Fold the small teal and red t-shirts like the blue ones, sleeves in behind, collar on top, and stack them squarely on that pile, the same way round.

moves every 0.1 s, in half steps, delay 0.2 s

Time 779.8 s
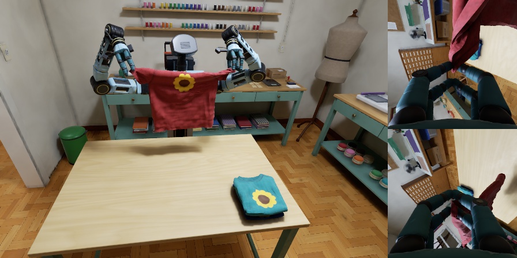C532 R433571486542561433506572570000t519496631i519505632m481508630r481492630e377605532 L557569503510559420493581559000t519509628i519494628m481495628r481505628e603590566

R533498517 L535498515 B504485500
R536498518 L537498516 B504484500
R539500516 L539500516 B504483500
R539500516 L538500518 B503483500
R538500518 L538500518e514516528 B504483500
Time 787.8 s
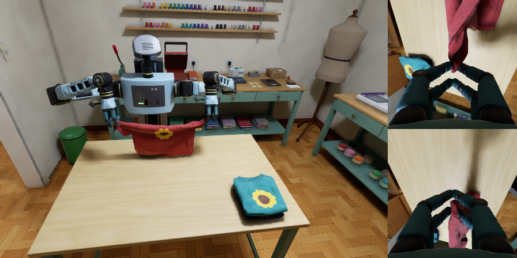C532 R407637479515596477488525596000t519496631i519505632m481508630r481493630e330613507 L530636495505594466488534593000t519509628i519494628m481495628r481505628e563618573

hold
hold
hold
L496498501
hold
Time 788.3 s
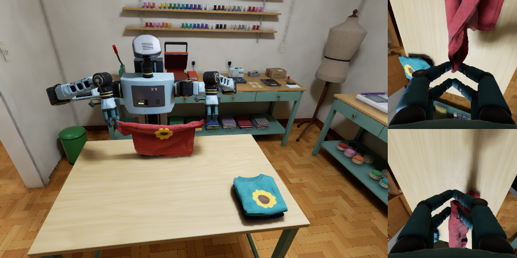C532 R407637479515596477489525596000t519496631i519505632m481508630r481493630e330613507 L530636495505594466488534593000t519509628i519494628m481495628r481505628e563618573

hold
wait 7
R499504496 L499504496
R502512486 L500512485502500501500
R503526470502500501500 L503526470504500501500
R507540452503500503500e512508487 L507538452506500500500
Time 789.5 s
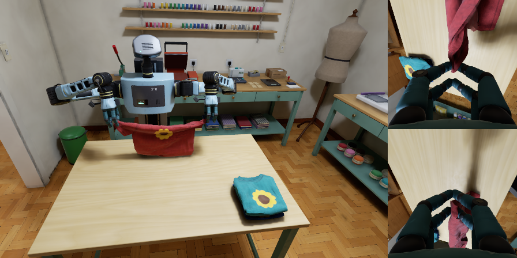C532 R407637478515596477489525596000t519496631i519505632m481508630r481493630e330613507 L530636495505594466487534593000t519509628i519494628m481495628r481505628e563617572

R508556435505500504500 L508554433508500500500
R509564423505500504500 L510564421508500500500e495492444
R511570418507500504500 L512570416508500500500
R510572415505500504500 L512570416508500500500
R510572415505500504500 L512572416508500500500
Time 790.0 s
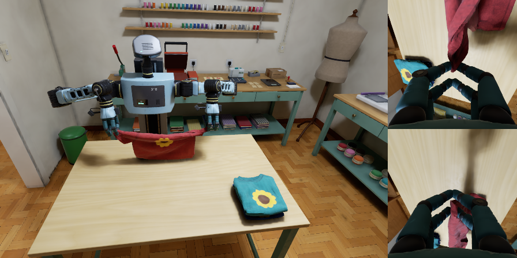C532 R408646468513597480488522597000t519496631i519505632m481508630r481493630e333616504 L531645484504596471487529595000t519509628i519494628m481495628r481505628e563617564

R509572417505500504500 L511572418508500500500
R511572418503500503500 L511572418508500500500
R511570419501500504500 L511570419506500500500
R510570421501502504500 L512570422504500501500
R509568423499502504500 L512568422502500501500
